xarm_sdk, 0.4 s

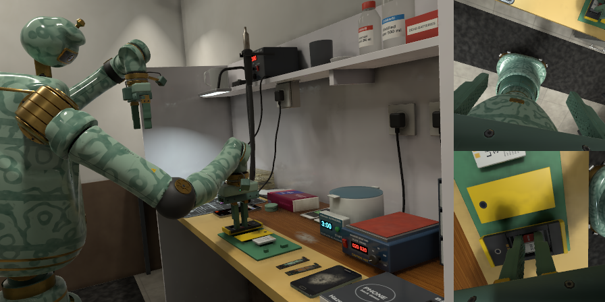R 550 -202 784, 0 0 -100, -100 5 0, 15. L 347 -5 1093, 0 0 -100, 0 -100 0, 110. Camera 49 -1081 1103, 47 88 -10, 87 -48 -8
right.set_servo_cartesian([550.2, -201.7, 783.7, 179.8, 0.2, -93.0])
right.set_gripper_position(113)
left.set_servo_cartesian([347.1, -5.4, 1093.0, 180.0, -0.1, 0.0])
left.set_gripper_position(850)

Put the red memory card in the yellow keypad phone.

right.set_servo_cartesian([550.6, -201.3, 782.2, 179.9, 0.2, -93.0])
right.set_gripper_position(100)
left.set_servo_cartesian([347.1, -5.5, 1093.0, 180.0, -0.1, 0.0])
